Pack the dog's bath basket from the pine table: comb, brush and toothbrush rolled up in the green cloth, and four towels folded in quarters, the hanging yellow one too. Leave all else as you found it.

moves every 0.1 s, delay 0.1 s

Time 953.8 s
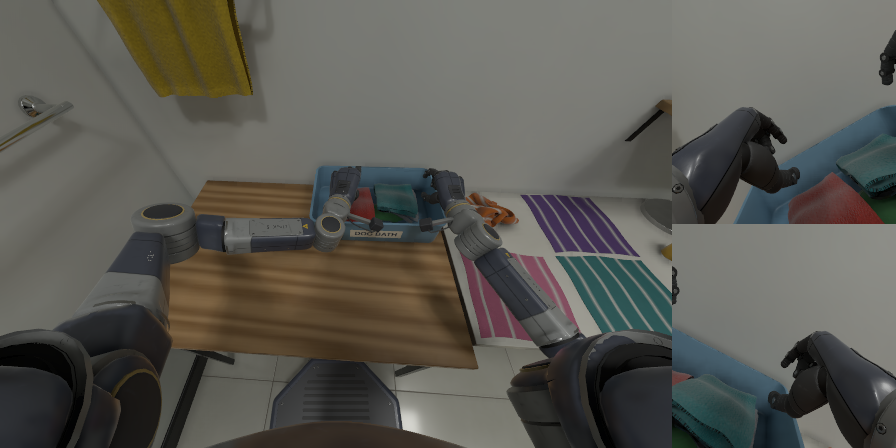C552 R569612374486563576502423564024t515520624i515574625m506543574r490540566l479539559e609609249 L518611376527563573489577437024t515480625i515426626m507457574r490460566l479461560e425582310 E500552

L498501498
L499499500501500500500
hold
hold
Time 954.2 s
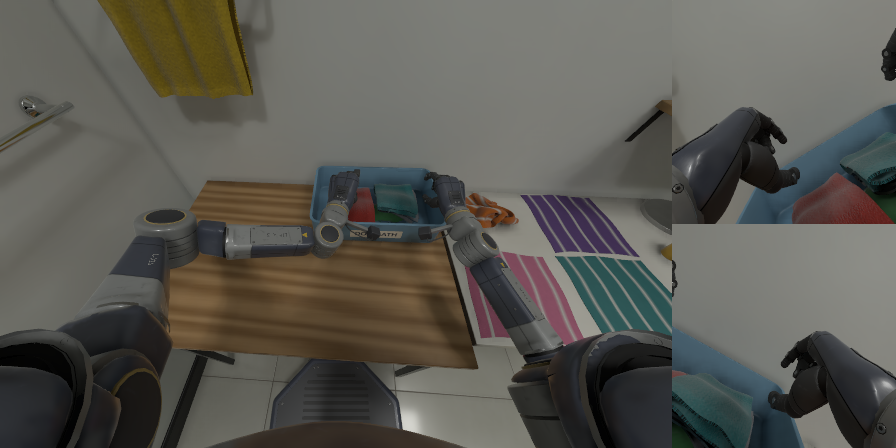C552 R570613373488560579500420560024t515520624i515574625m506543574r490540566l479539559e602615244 L517612375526560576488580441024t515480625i515426626m507457574r490460566l479461560e425584308 E500552

hold
hold
R500500499 L500499499
R500500500 L500500500
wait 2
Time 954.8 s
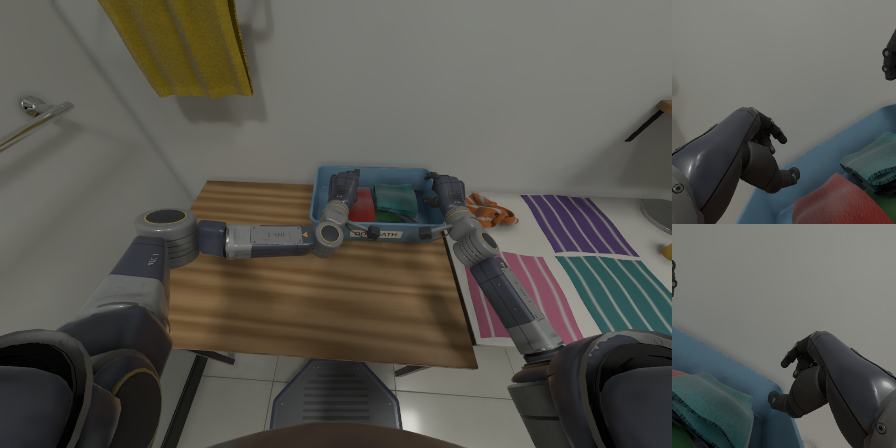C552 R570613374488560579500420560024t515520624i515574625m506543574r490540566l479539559e602615244 L517612376526560576488580441024t515480625i515426626m507457574r490460566l479461560e425584309 E500552

hold
R500498499 L500498499
R500495499e502495501 L500495499e501495501
R499491499e501491501 L499491499e500490501
R499486498e500487501 L499486499e500486500
R499482498e499483501 L499482499e500483500
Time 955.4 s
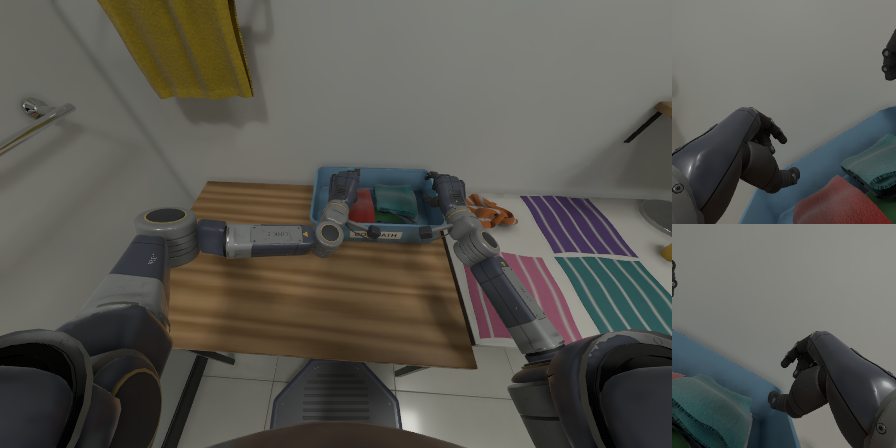C552 R570612374488560579500420560024t515520624i515574625m506543574r490540566l479539559e602614245 L517612376526560576488580441024t515480625i515426626m507457574r490460566l479461560e425583309 E500552

R499478499e500479501 L499478499e500480500
R499475499e502477503 L499475498e500478500
R499473499e504476503 L499474499e499478501
R500476499e502478502 L499477499e500479500
